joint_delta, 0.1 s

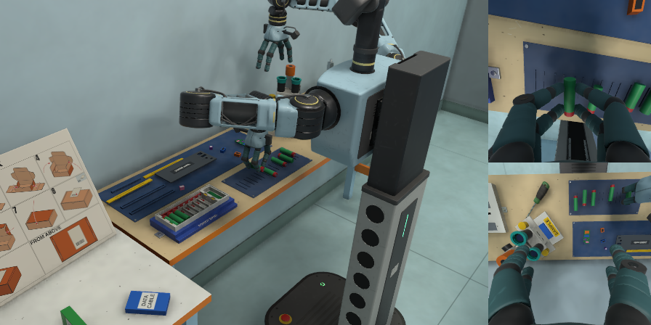R joints 125 35 -103 94 -61 96 147, 456 -132 316, 0 0 -100, 0 100 0, 112, tips 19 -66 131, 19 66 131, -19 66 131, -19 -66 131. L joints 92 41 -109 130 -101 76 9, 327 104 52, 1 1 -100, 16 -99 -1, 12, tips 19 14 130, 19 -14 131, -19 -15 130, -19 14 130. Torso joints 631. Base. Camera -564 1216 901, 56 -66 -51, -75 -66 3

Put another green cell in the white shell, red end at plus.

R500499500500500500500500 L521591506540514549708488t500492497i500512495m500511496r500489496 B500500500
